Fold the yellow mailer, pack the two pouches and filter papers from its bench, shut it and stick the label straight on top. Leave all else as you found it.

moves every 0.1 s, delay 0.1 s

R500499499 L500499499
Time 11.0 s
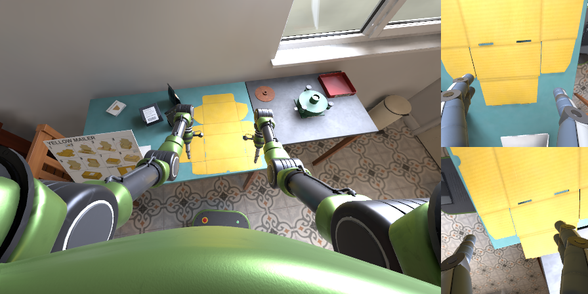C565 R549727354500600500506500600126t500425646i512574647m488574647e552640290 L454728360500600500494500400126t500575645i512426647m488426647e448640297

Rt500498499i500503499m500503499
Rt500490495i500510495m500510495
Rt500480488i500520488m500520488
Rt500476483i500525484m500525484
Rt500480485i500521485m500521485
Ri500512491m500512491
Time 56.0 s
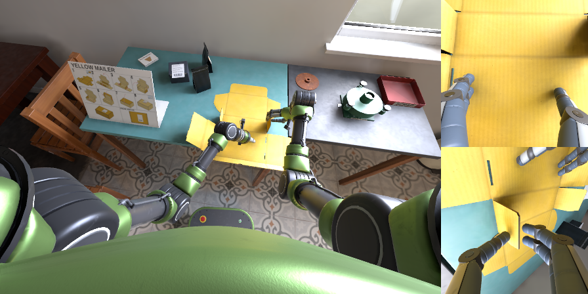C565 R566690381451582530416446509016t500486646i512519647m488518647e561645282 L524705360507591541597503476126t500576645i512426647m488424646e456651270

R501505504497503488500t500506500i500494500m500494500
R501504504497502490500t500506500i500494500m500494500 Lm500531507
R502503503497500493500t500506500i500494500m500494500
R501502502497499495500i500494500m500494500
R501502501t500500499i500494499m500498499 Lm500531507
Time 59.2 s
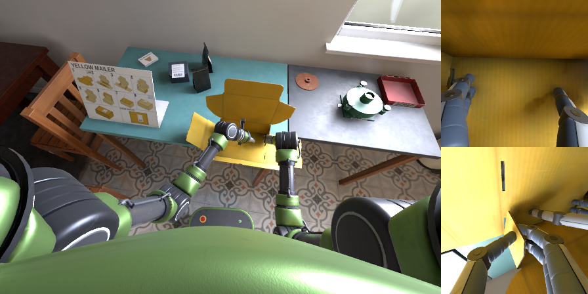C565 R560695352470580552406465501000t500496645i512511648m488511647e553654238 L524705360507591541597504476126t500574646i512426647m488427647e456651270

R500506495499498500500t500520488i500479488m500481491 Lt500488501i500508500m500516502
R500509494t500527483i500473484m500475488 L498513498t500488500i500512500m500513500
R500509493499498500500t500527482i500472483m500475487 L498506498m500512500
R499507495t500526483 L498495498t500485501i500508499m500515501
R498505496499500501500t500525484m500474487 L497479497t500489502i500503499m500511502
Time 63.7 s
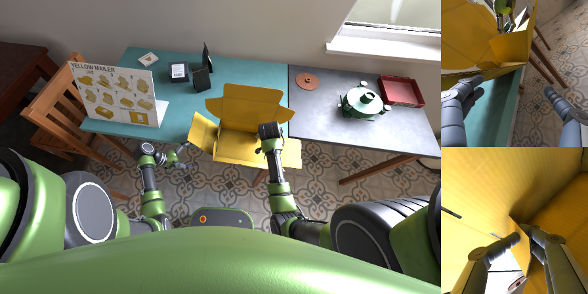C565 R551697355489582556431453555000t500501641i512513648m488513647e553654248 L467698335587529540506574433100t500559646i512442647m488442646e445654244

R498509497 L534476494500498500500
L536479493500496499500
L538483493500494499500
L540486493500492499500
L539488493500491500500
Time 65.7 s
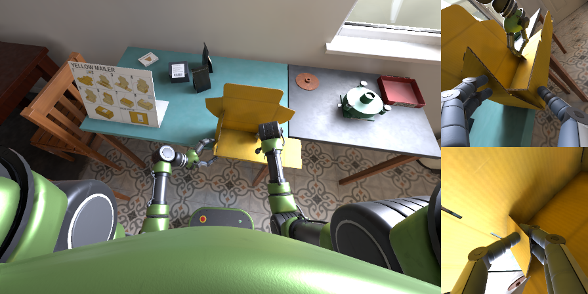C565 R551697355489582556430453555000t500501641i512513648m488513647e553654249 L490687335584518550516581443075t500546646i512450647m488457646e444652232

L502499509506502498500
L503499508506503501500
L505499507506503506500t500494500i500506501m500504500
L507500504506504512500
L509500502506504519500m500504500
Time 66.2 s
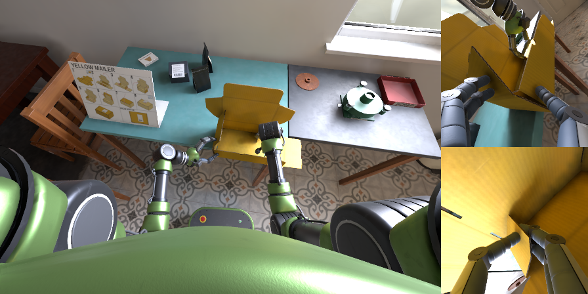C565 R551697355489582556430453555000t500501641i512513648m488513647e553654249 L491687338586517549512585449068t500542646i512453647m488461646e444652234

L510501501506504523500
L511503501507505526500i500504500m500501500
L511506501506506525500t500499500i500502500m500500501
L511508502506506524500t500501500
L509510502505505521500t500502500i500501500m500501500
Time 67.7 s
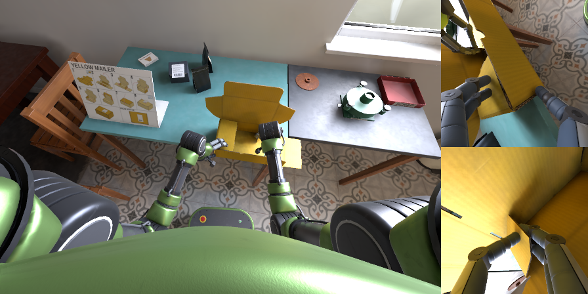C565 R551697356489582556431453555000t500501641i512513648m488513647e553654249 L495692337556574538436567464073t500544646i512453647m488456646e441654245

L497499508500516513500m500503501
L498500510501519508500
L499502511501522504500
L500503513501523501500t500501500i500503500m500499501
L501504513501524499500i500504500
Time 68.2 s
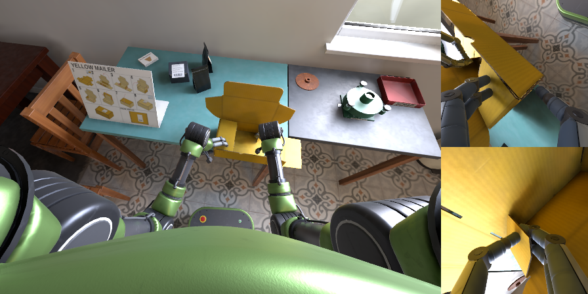C565 R551697356489582556431453555000t500501641i512513648m488513647e553654249 L494691340556579525422561484073t500544645i512453647m488457646e444654252

L502504514502525498500
L502504514502525497500i500505500
L502504515502525497500
L501504515502525497500i500505500
L501503512502520497500
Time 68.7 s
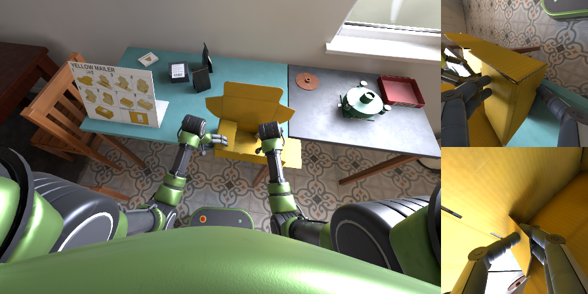C565 R551697355489582556431453554000t500501641i512513648m488513647e553654249 L496692345565575505425564513074t500545645i512454646m488455647e446653259

L500502508501513498500i500506500
hold
L499501502i500507500
Li500508500
hold
L499501501501499502500t500496500i500504500m500504500
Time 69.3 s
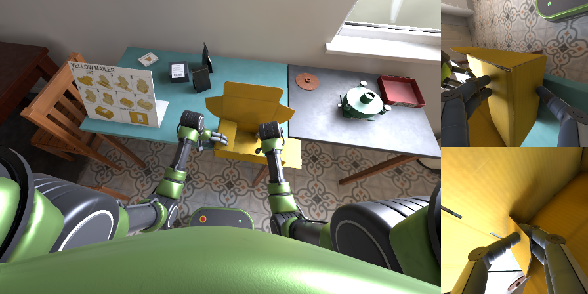C565 R551697355489582556431453554000t500501641i512513648m488513647e553654249 L496693347567574498428566522074t500545645i512453646m488455647e447653262

L499502500501498508500t500495500i500501500m500505500
L500502499502498514500t500495500m500500499
L501502498503497519500t500495500i500501500m500499500
L502502497504497521500t500495500m500499500
L502503497504496522500t500495500
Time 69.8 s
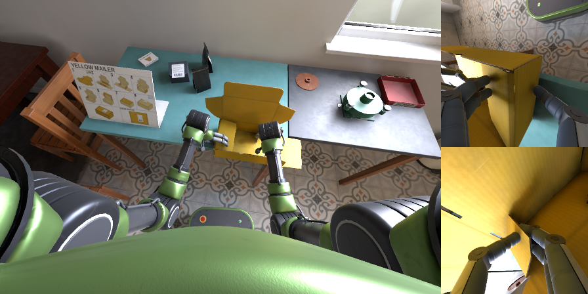C565 R551697355489582556431453555000t500501641i512513648m488513647e553654249 L496693346554584502418552522068t500538645i512452646m488455646e449653263

L502504497504496522500t500495500
L501507498504496521500t500495500
L501508498504497520500t500495500
L501510499503497519500t500495500
L500510499503498518500t500495500
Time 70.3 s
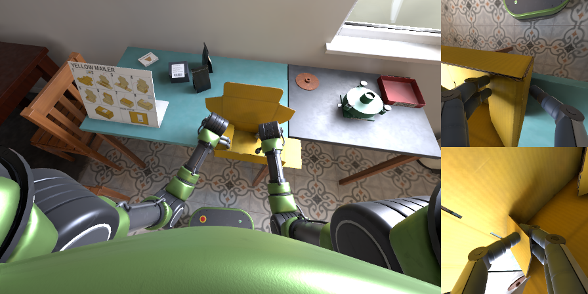C565 R551697355489582556431453555000t500501641i512513648m488513647e553654249 L496696346526596509405524520060t500531645i512452646m488455646e452652265

L499511499502498514500t500495500
L497513499t500498500
L496514500t500495499i500506501m500505500
L495513501
L495512501t500495499i500507500m500506500
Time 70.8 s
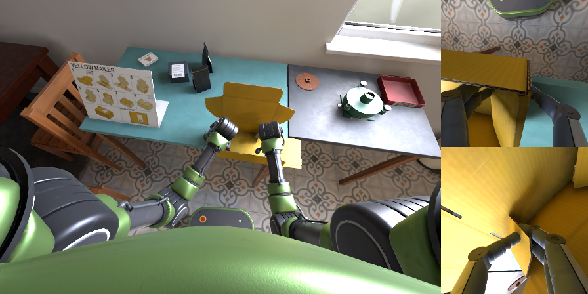C565 R551697355489582556431453555000t500501641i512513648m488513647e553654249 L495700346517598511403514519052t500525645i512455646m488457646e454652266

L495509500t500496499i500506500m500505500
L495507500i500505500m500505500
L495506500500500501500t500497500i500505500m500505500
L495504500501500502500t500496500i500505500m500505500
L496503500501500503500t500495500i500506500m500505500
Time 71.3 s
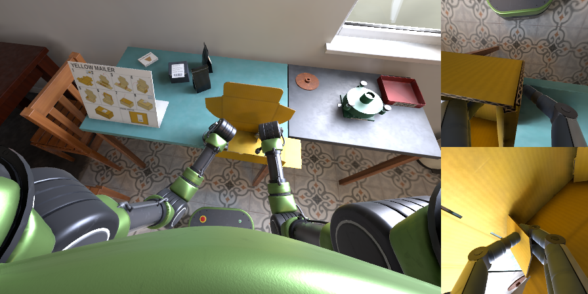C565 R551697355489582556431453555000t500501641i512513648m488513647e553654249 L493703346516598511403513519041t500520644i512461646m488463646e454652265

L497501500501500503500t500494499i500506500m500507500
Lt500494498i500507499m500507499
Lt500494498i500508499m500508499
Lt500494498i500508499m500508499
R500500500500500500500 Lt500493498i500508499m500508499
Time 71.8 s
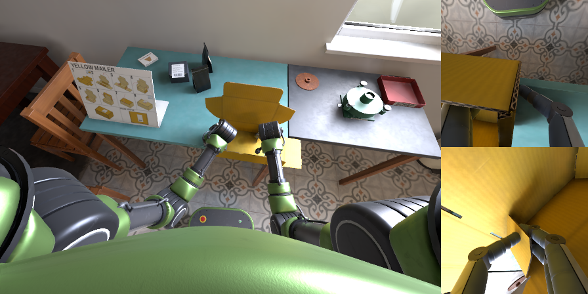C565 R551697355489582556431453555000t500501641i512513648m488513647e553654248 L492704346513598512402511519027t500513643i512469646m488470646e454652265

Lt500492498i500507499m500508499
Lt500491498i500507499m500508499
Lt500491497i500507499m500507499
R499501499 Lt500490497i500507499m500508499
Lt500489496i500507499m500508498
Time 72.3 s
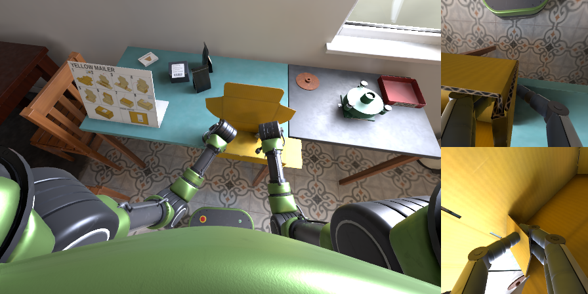C565 R552697355489582556431453555000t500501641i512513648m488513647e553654248 L492704345513598512402511519015t500508642i512476645m488477646e454652264

Lt500488496i500507499m500508498
Lt500487495i500507499m500508498
R498504497 Lt500487494i500507498m500507498
R497509495498499501500 L503498499501500501500t500486494i500506498m500508498
R496512494497499502500 L503497499t500486493i500506498m500508498
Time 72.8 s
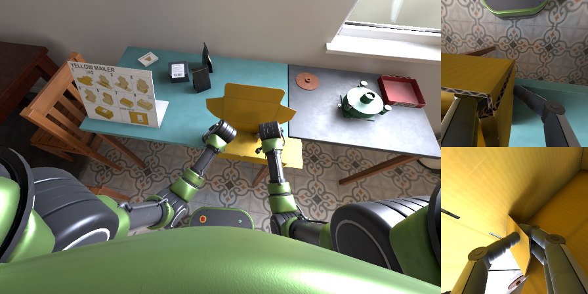C565 R552697355490582557431453555000t500501641i512513648m488513647e553654248 L492704345512599512402510519005t500504642i512482644m488483644e454652264

R496513494 Lt500485493i500506499
Lt500484492i500507499m500508498
L503496501500500499500t500483491i500508498m500509497
L503496502500500498500t500481490i500509497m500511497
Lt500480489i500510496m500512496
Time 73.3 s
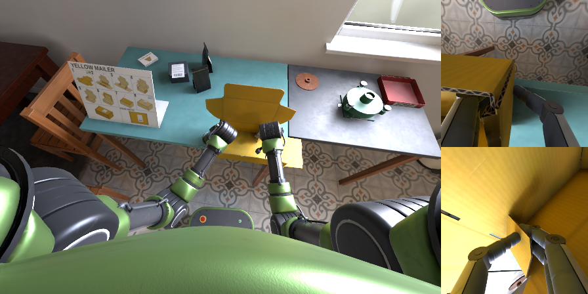C565 R552697355489582556431453555000t500502640i512514648m488513647e553654248 L492704345512599511402510519004t500504643i512482645m488483645e454652264

Lt500480488i500511496
Lt500479488i500512496m500513495
Lt500478487m500514495
Lt500478486i500513495m500514494
R496511495497498500500t500517489i500477489m500476489 Lt500477485m500515494
R500510493498492498500t500507497i500491497m500490497
R504508490500485497500t500499500i500501500m500501500 Lt500476484i500515494m500516493
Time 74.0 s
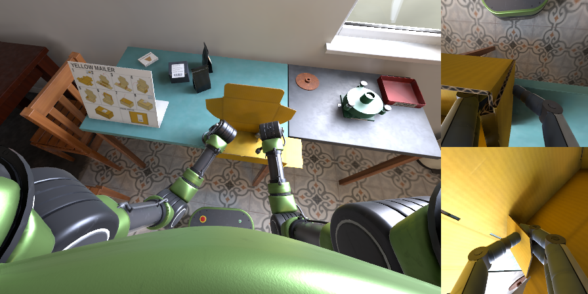C565 R552698355488582556429454553000t500502640i512515648m488514648e553654248 L492704345512599511402510519003t500503643i512483645m488483645e454652264

R507506488502480495500t500497501i500501500m500502500
R510501489503478494500t500495501i500502499m500502499 Lt500475483i500516494m500517493
R511496491504477494500t500495501i500502499m500503499 L502498499i500517493m500519492
R512494491505477494500t500485503i500505498m500505499
R512494492505477494500t500483504i500503499m500503500
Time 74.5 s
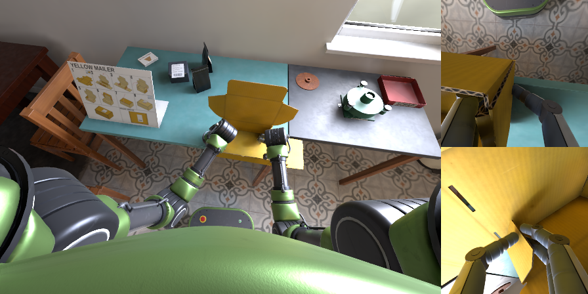C565 R556698351477581554413458526010t500492642i512520647m488518647e553654240 L493703345513598512402511519003t500502642i512482645m488482646e454652264

R513495492505478493500t500486504i500500499m500501500
R513495495504478493500i500498500
R512496495503479494500
R510486496503483495500
R508475496502488496500
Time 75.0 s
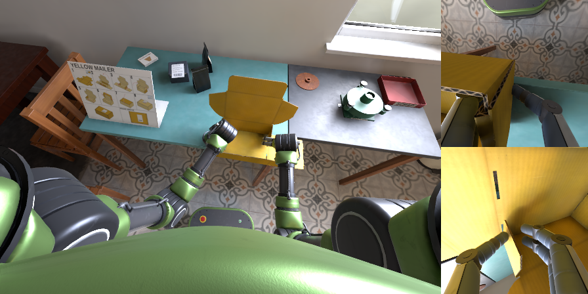C565 R560695349468581550406465498020t500482645i512519647m488519647e553653235 L492703345513598512402511519003t500502642i512482645m488482646e454652264

R503462497502493499500
R497456497501496502500
R482460501501497508500
R468469505501496513500
R452482509500496519500
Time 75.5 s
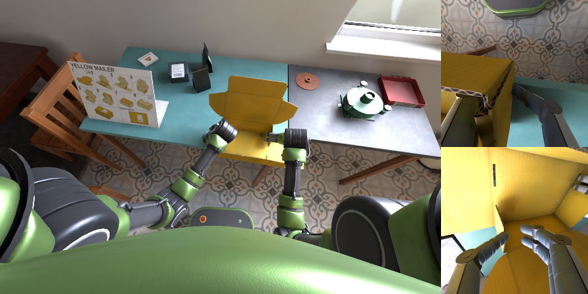C565 R555680349459577549410457491020t500482645i512518647m488519647e553654237 L492703345513598512402511519003t500502642i512482645m488482646e454652264

R443490512499495523500
R437496514498495525500
R435498515497496526500
R433499515496496526500
R433499515495497526500
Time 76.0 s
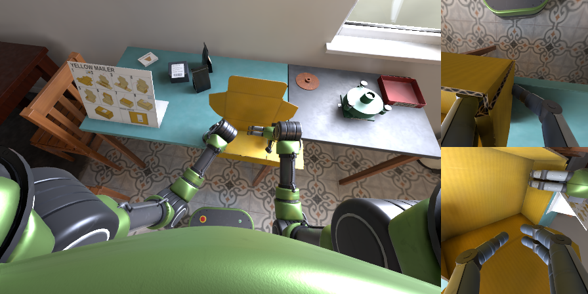C565 R532678354435562544428432489020t500482645i512518647m488519647e553654244 L493703345513598512402511519003t500502642i512482645m488482646e454652264

R433498515493497526500
R433499515492497526500
R433499515490497526500
R435499514490498524500
R452499510492499518500
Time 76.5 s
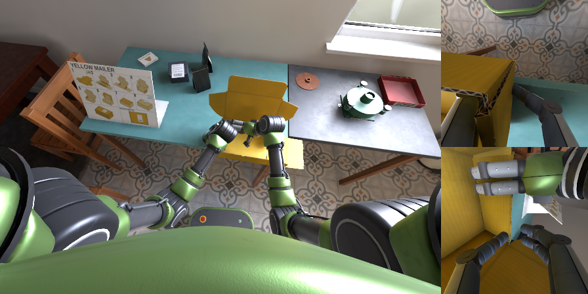C565 R502677361414537535459409496020t500482645i512518647m488519647e552653255 L493703345513598512402511519003t500502642i512482645m488482646e454652264

R472499506
hold
hold
hold
hold
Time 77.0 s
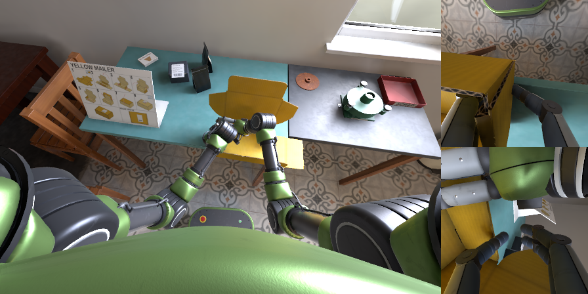C565 R497677362412533534465406499020t500482645i512518647m488519647e551652258 L493703345513598512402511519003t500502642i512482645m488482646e454652264

hold
hold
R501500498
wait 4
R501502499t500504500i500495500m500494499
R502504500
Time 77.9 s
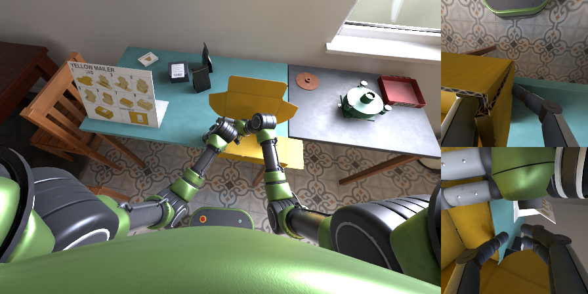C565 R498677362412533534465406499016t500483645i512517647m488517647e551652258 L493703345513598512402511519003t500502642i512482645m488482646e454652264

R504506500t500505500i500494500m500494500
R504507501500501501500t500505500i500494500m500495500
R504509500t500503499i500497499m500497499
R503511500t500513495i500489496m500490496
R502513499t500520489i500483492m500483492
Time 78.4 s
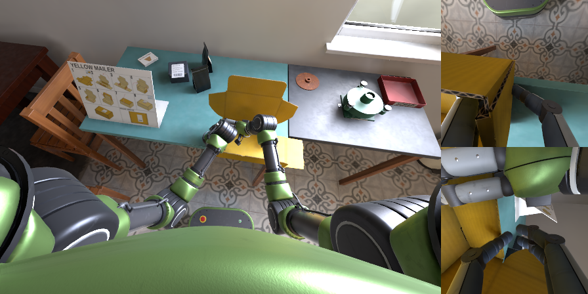C565 R499681363412532535466406499002t500491644i512510646m488510646e552652258 L493703345513598512402511519003t500502642i512482645m488482646e454652264

R501515499t500517491m500485494
R500517499t500509496i500491497m500491497
R500517499t500490505i500506503m500506503
R500514499t500486508m500506503
Rt500480509i500506502m500506502
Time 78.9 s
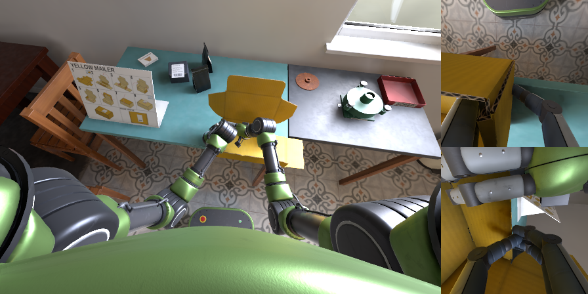C565 R499685363412531535466406498000t500505638i512508646m488508646e552653258 L492704346513598512402511519003t500502642i512482645m488482646e454652265

Rt500476510
Rt500472511i500502501m500502501
Rt500468512
Rt500465513m500500501
Rt500461513 Lt500487492i500509497m500511496
Rt500458513 Lt500499500i500501500m500501500
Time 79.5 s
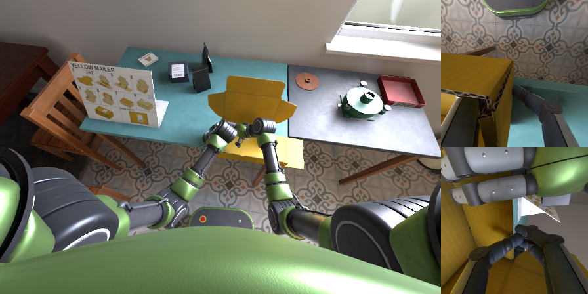C565 R499685364411531535466406498000t500504639i512510646m488510647e552653258 L492704346513598512402511519003t500502642i512482645m488482646e454652265

Rt500455512 Lt500501500i500499500m500499500
Rt500453512 Lt500502500i500497500m500497500
Lt500503499i500496500m500496500
Rt500455510 Lt500511500i500494500m500494500
Lt500517501
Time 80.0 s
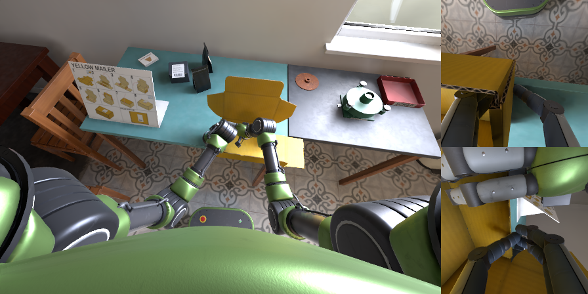C565 R499684364411530535467406498000t500500642i512510647m488510647e552653259 L493703346513598512402511519011t500507643i512478646m488479646e454652266

Lt500515502i500498500m500498500
Lt500508502i500502501m500502501
Li500504500m500504500
Li500504501
Li500502500m500502500
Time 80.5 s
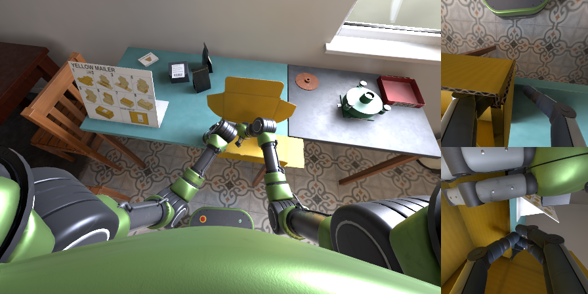C565 R499684364411530535467406498000t500499642i512510647m488510647e552653259 L493703346513598512402511519027t500522645i512477646m488478647e454652266

hold
hold
hold
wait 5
L499502502
L499502503
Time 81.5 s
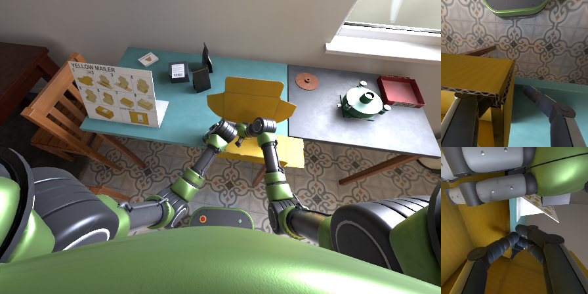C565 R499684364411530535467406498000t500499642i512510647m488510647e552653259 L492703346513598512402511519026t500522646i512479646m488479647e454652266

Lt500501500
hold
hold
R499502501t500455508i500502500m500503500 L500500501
R499491501t500447506i500511500m500511500 L500498501
R502479500t500441503i500519500m500520500 L500490501
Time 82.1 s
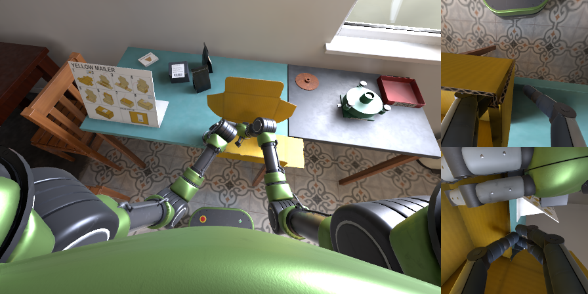C565 R499683364411531535467406498000t500495643i512511647m488511647e552653259 L492703346513598512402511519027t500523646i512479646m488479647e454652266

R508471500t500438498i500525500m500526500 L501479500501500500500
R526474496t500442493i500526500m500526500 L503463500503500500500
R545480492 L506449499504501499500
R560481488500501499500t500504499 L511444500507502496500
R566484483499503498500t500523504 L518447501508502493500
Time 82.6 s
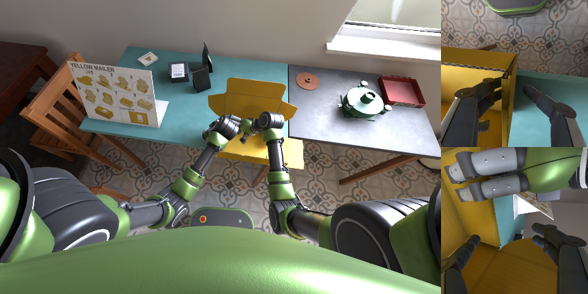C565 R511673361412533535465406500097t500428641i512542647m488542647e554653256 L494688345514598516403511520027t500523646i512479646m488479647e455652264

R561489471498505498500t500525505 L528458507507501487500
R552493458497506497500t500515502i500501500 L537470514503498482500
R545496447496507497500 L547482521497495478500
R541497441496507497500 L553492525492491475500
R540497439496508498500 L553501525487489477500
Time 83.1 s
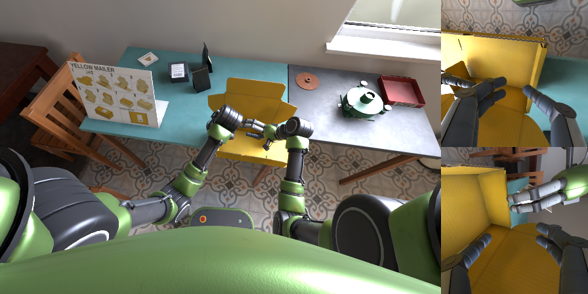C565 R533670345417537541462408506073t500454646i512544647m488543647e553654242 L510676352536591519407534516027t500523646i512479646m488479647e459649272

R540497438495508499500 L549510522484488480500
R540496438495507499500 L539521517484489487500
R540497438495507500500 L528531513485491492500
R539498439496507500500 L516542507490494496500
R539500443496507501500 L508549503
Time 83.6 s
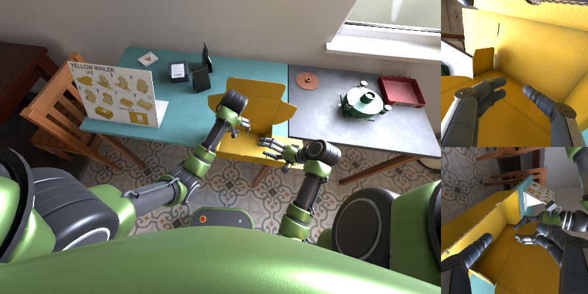C565 R550669321422541547462409516073t500454646i512544647m488544647e543652226 L526685359551586507414551495027t500523646i512479646m488479647e466644284

R538508454496506501500 L502551500498499499500
R537520469497505501500 L500547499
R534535488497504501500 L499539500
R530547505498503501500 L499530500
R519552517 L499518500
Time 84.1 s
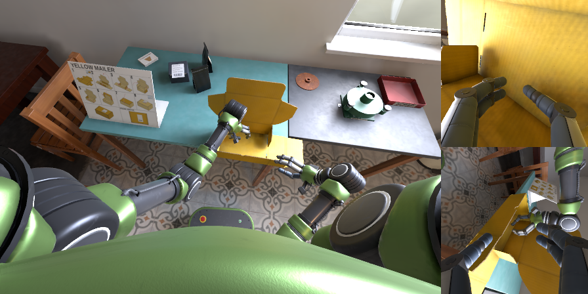C565 R564676309424541551465409522073t500454646i512544647m488544647e538651229 L527702359552585506415552493027t500523646i512479646m488479647e466644285

R507550522 Lt500502501
R500536518 Lt500506502
Lt500508503
R499507504 L502506498t500510504
Lt500512505
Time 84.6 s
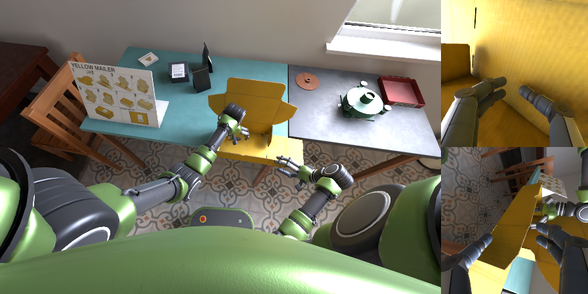C565 R567691316425541551466409523073t500454646i512544647m488544647e542652232 L527704360551586506415552493020t500516643i512479646m488479647e466644285

Lt500513505
Lt500514505
R502499510501499501500 Lt500515505
R507498527503495501500 Lt500516505
R504497543506491502500 Lt500517505
